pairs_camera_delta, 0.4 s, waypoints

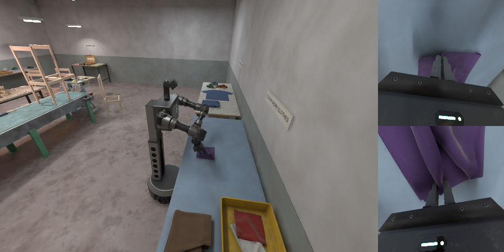R 141 317 1743, 38 83 41, 91 -26 -32, 13. L 149 233 1888, 38 83 41, 91 -26 -32, 4. Base. Camera 1180, 2 -86 -50

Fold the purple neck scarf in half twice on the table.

R: position x=-1 y=+0 z=+0 rotation rx=+0.1 ry=-0.3 rz=+0.5 grip=-7 | L: position x=-1 y=+0 z=+0 rotation rx=+0.0 ry=+0.2 rz=-0.2 grip=-3 | base forward=+0 left=+0 turn_left=+0.0
